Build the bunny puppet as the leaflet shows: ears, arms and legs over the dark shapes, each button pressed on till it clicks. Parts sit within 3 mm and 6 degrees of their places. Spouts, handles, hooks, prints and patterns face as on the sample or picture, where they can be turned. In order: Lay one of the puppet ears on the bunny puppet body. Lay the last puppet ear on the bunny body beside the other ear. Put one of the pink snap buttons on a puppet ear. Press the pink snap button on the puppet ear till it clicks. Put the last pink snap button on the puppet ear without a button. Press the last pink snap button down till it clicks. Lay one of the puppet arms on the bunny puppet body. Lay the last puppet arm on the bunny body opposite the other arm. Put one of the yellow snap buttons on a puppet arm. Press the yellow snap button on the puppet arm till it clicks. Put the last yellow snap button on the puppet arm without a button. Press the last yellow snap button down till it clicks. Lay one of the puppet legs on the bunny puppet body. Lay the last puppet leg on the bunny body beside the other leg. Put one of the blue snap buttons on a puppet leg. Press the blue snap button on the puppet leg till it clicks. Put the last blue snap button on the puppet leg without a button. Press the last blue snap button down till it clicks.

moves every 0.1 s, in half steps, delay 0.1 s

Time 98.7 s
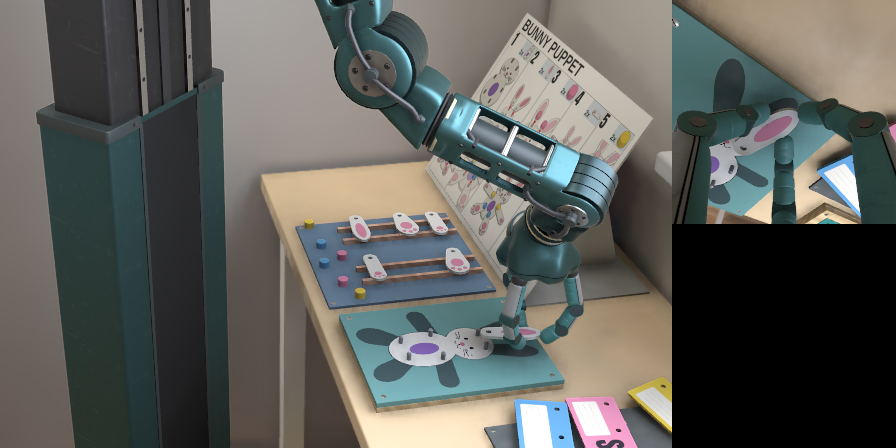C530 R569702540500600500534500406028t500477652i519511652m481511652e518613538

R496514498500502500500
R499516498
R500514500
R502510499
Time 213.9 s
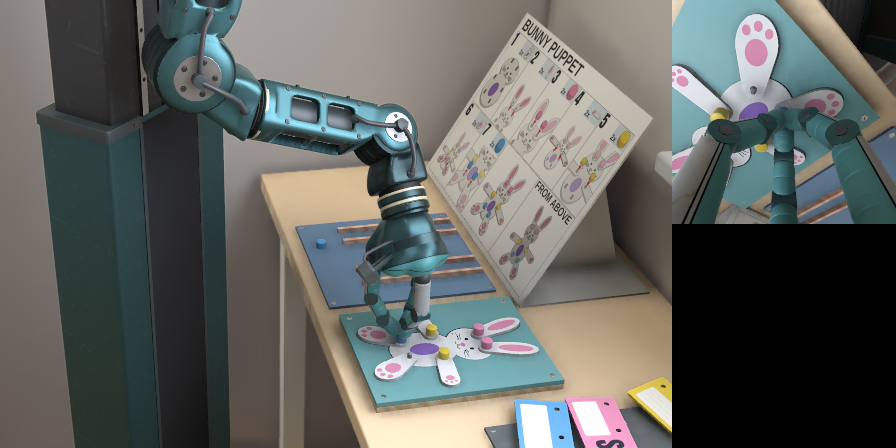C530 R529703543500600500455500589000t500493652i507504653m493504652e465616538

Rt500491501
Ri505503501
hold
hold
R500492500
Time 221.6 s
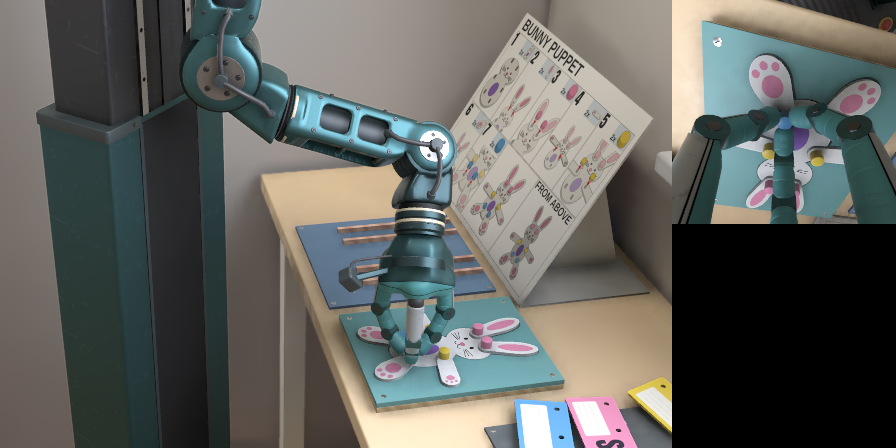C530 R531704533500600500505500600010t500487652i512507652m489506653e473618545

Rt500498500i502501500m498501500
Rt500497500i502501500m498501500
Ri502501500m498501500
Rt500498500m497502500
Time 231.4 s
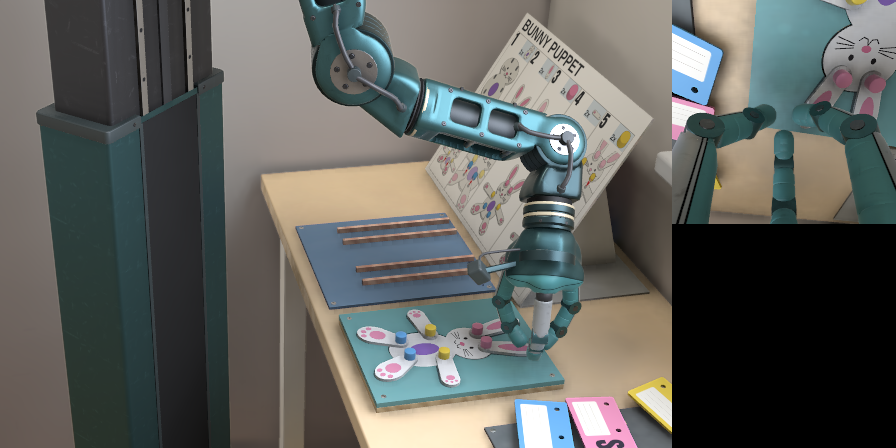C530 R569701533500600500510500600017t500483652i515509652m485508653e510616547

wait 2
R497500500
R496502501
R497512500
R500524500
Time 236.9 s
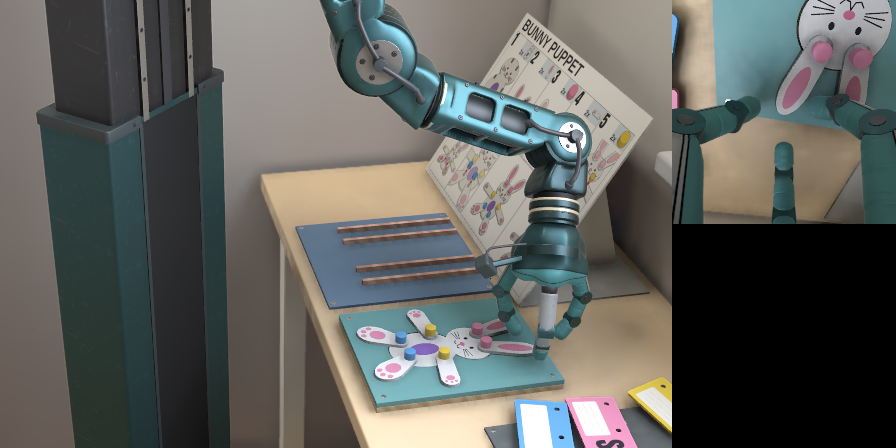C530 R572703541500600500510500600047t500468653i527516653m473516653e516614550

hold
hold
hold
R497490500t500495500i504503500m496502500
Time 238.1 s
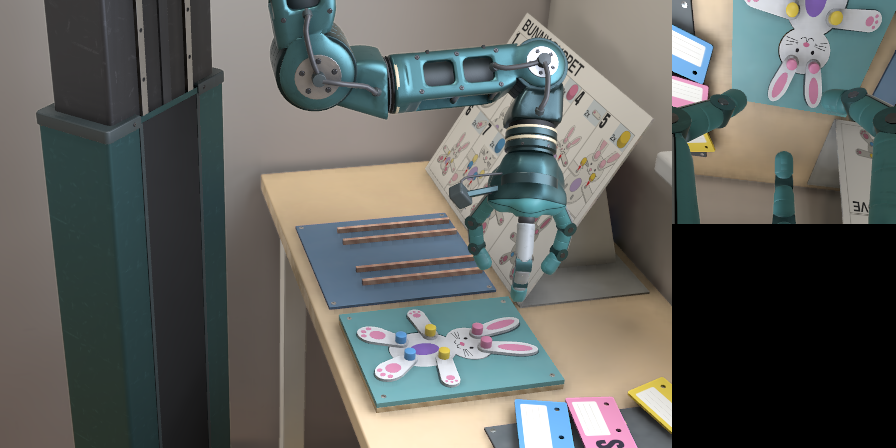C530 R563680541501600500510500600072t500456653i538522653m462522653e499618548

hold
hold
hold
hold
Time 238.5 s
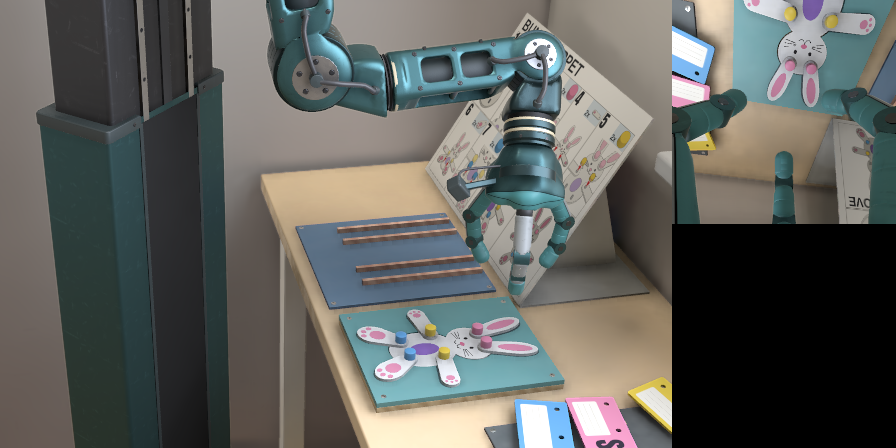C530 R562678541500600500510500600072t500456653i538522653m461522653e498618548

hold
hold
hold
hold
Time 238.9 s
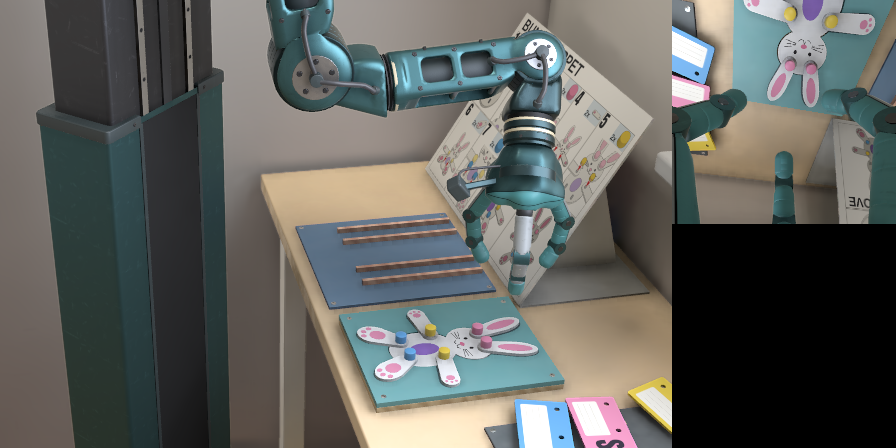C530 R562678541500600500510500600072t500456653i538522653m461522653e498618548

done
